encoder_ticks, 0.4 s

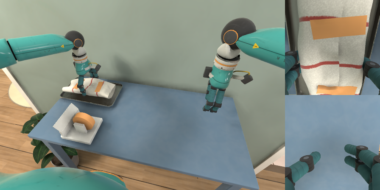R joints 121 78 -84 103 -72 90 53, 494 -245 158, -3 0 -100, -100 2 3, 41, tips 0 -30 145, 12 29 146, -12 29 147. L joints 103 69 -79 82 -83 83 -144, 584 290 50, 0 -1 -100, -100 0 0, 88, tips 0 57 145, 12 -49 146, -12 -48 146. Torso joints 406. Base. Camera 87 -108 539, 70 17 -69, 24 -97 0
3423,2933,1089,3223,1230,3073,2646,41,0,-30,145,12,29,146,-12,29,147,3225,2829,1150,2979,1100,2995,409,88,0,57,145,12,-49,146,-12,-48,146,406,0,0,2048

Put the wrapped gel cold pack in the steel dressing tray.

3423,2933,1089,3223,1230,3072,2647,41,0,-30,145,12,29,147,-12,29,147,3205,2810,1146,2971,1087,2973,414,74,0,22,142,12,-22,143,-12,-23,144,406,0,0,2048
